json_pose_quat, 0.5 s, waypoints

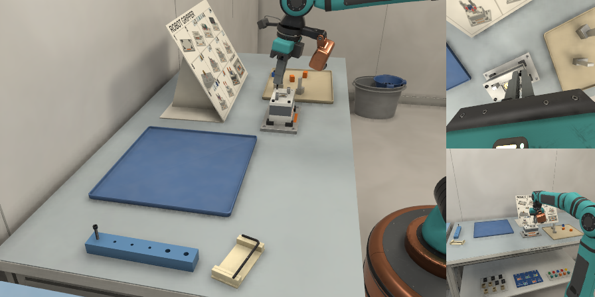R 609 133 105, 18 0 -98, 2 -100 0, 6. Camera 254 1189 495, 39 -78 -48, -90 -44 -2
{"arm": {"position": [0.609, 0.133, 0.105], "rotation": [0.000, 0.996, 0.011, 0.089], "gripper": 0.006}}

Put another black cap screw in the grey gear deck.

{"arm": {"position": [0.609, 0.133, 0.091], "gripper": 0.000}}
